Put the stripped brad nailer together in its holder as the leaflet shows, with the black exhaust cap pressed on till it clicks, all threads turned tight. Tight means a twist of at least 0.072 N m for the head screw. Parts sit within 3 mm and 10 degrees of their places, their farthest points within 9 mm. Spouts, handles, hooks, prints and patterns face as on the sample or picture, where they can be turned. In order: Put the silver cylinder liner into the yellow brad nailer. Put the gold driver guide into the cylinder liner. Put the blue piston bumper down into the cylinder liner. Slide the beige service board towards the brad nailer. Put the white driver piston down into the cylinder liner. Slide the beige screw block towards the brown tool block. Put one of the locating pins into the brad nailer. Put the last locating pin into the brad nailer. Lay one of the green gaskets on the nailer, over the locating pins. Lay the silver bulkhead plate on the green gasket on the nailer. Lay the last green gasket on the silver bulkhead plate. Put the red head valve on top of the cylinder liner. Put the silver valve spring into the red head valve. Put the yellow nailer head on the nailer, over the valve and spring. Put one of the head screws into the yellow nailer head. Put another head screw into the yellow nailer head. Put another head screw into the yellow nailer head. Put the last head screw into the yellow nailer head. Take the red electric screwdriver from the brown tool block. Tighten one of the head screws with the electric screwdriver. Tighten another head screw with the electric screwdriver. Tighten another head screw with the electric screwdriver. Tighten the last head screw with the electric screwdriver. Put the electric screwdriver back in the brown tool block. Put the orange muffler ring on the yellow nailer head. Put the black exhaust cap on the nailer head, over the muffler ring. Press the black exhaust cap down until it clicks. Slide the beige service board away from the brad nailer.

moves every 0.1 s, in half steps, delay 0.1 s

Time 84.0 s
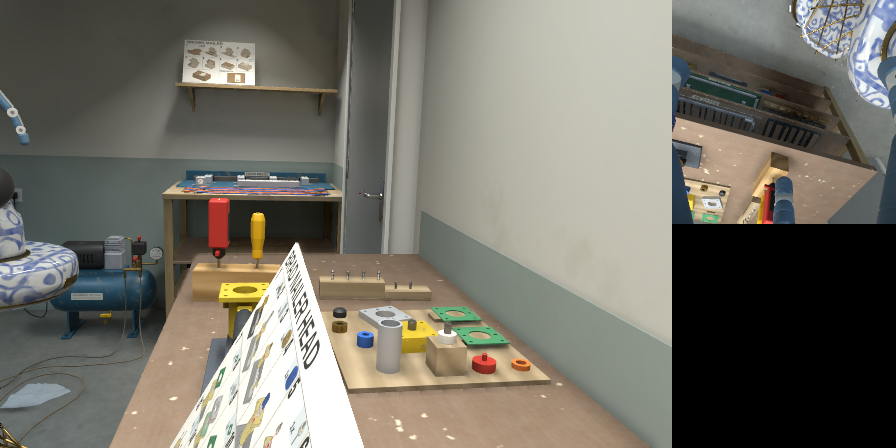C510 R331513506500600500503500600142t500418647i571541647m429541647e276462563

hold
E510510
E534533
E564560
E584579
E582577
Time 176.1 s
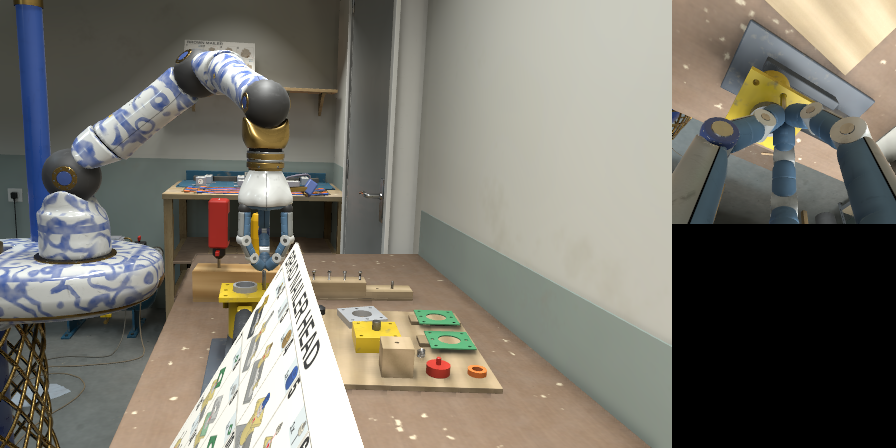C510 R470557469500600500516500401000t500493648i507505648m493504648e428478537

R500508500t500505497
R500514500i495497497m505497497
R500516500t500506497i494496496m507496496
R500518500t500508496i491495495m509495495
R500520500t500507497
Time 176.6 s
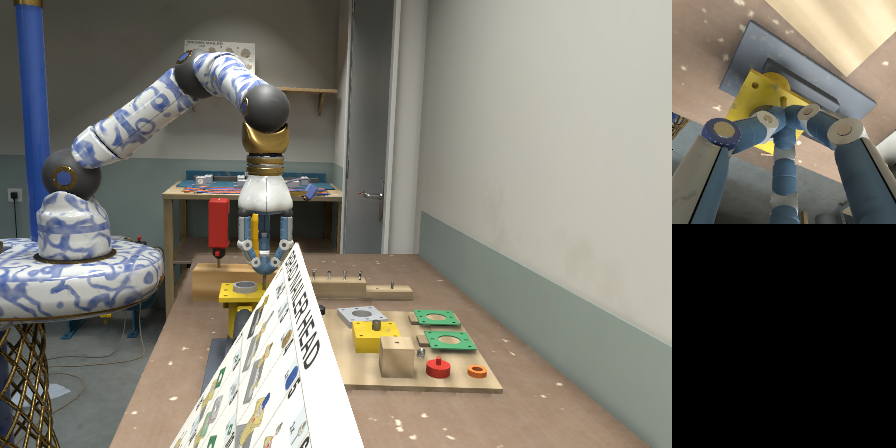C510 R470559469500600500516500401000t500495647i506503647m496503647e429479537

R500520500m507494496
hold
hold
R500498500t500503499i496497498m504497498
R504484506t500500499i499500500m501500500
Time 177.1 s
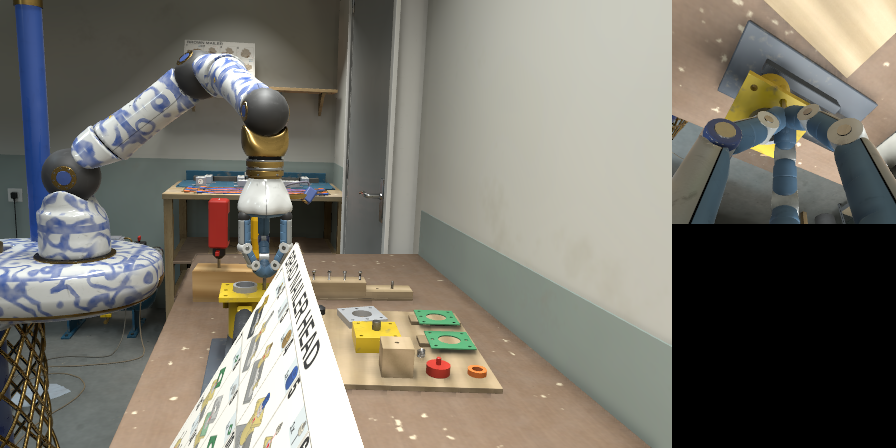C510 R470560469501600500516500401000t500496647i505503647m496504647e429479537

R521474529t500499500i501500500m500500499e497498520
R538472557500500498500t500494499i505503499m495503499e497498536
R553488578500500496500t500490499i508505499m491504499e498502544
R561506586i507504499e502508544
R563518590502502496500t500494500e504516544
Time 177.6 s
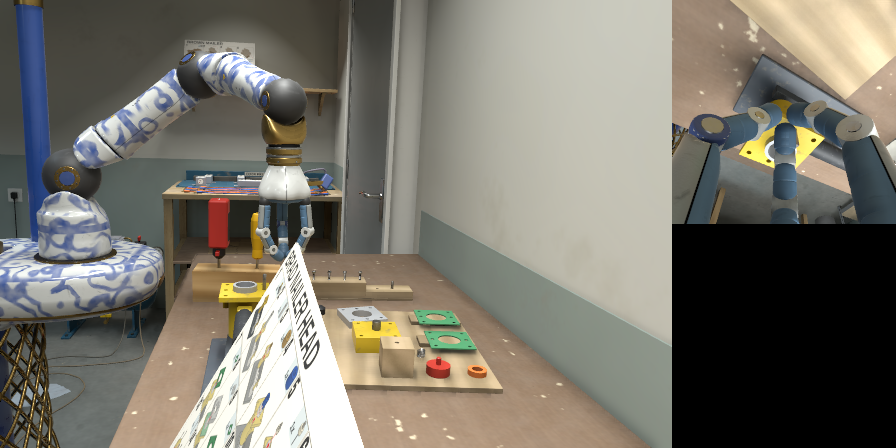C510 R479556481502600500516499401010t500487646i511507646m490507646e428479543

R563522592502500494500
R563526590502500494500
R561526588502500494500
R561526588502502494500
R563526590500500494500
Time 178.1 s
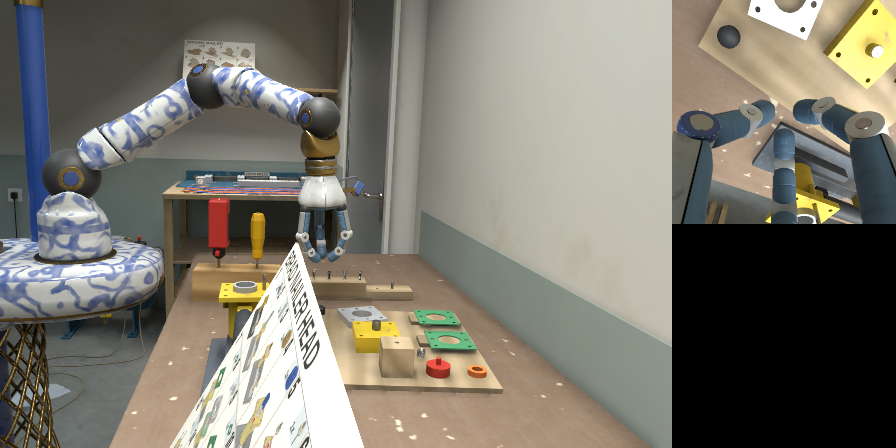C510 R495562504505600501516500401018t500483647i515508646m486509646e430484553

R563526590500500494500e511534534
R563526590502500494500e513538532
R561526590502500494500
R561526588502500492500
R561526590502502492500
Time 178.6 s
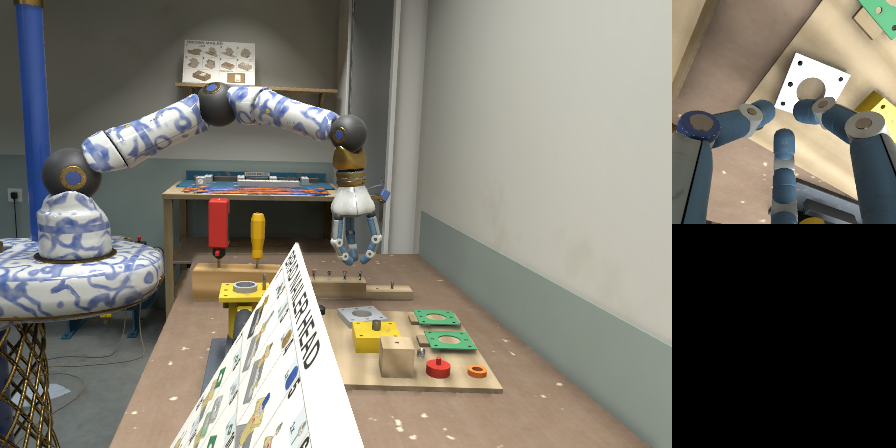C510 R512569528510600501515500401018t500483647i515508646m485509646e433493561

R561526588
R561528588502500494500
R561532586
R557534584502500494500
R549536572
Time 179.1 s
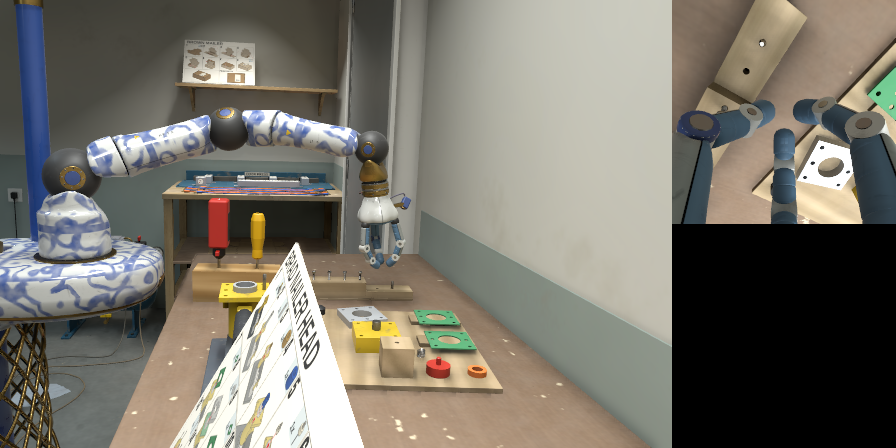C510 R528576551514599502514500401018t500483647i515508646m485509646e438506563

R534536549
R519532525
R510518508
hold
R502500498500500498500
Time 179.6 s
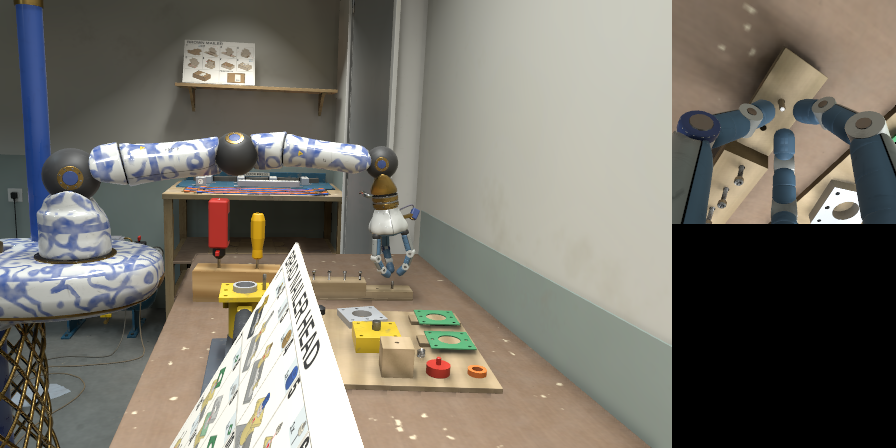C510 R534584560515599502514500401018t500483647i515508646m485509646e443519557

hold
hold
R500512500
R500524500
R500528500
